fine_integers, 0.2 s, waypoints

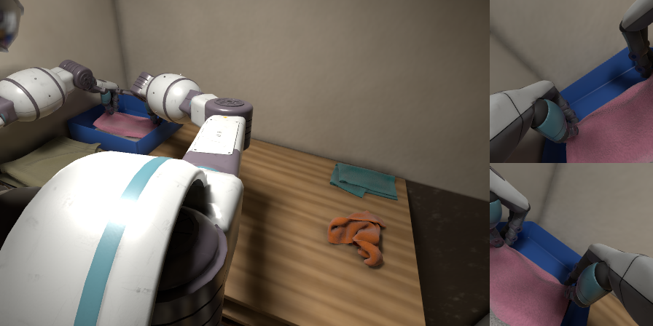R 965 144 88, 17 8 -98, 99 -3 16, 0, tips 22 46 153, 31 65 156, 5 62 154. L 999 349 89, 18 6 -98, -98 14 -17, 0, tips 22 -46 154, 31 -65 156, 6 -64 154. Base. Camera -105 -283 683, 81 2 -58, 9 -99 9
96532,14353,8773,21995,21450,2739,0,2205,4573,15315,3091,6511,15568,527,6169,15443,99850,34894,8916,-19476,22340,-1096,0,2181,-4578,15388,3118,-6477,15562,630,-6390,15407,0,0,0

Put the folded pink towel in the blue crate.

97057,14165,7972,22076,21497,2657,0,2588,8173,13713,2845,3955,14324,687,4983,14799,100480,34717,8112,-19516,22413,-922,0,2598,-8271,13714,2827,-3779,14329,683,-5373,14841,32,-15,-1
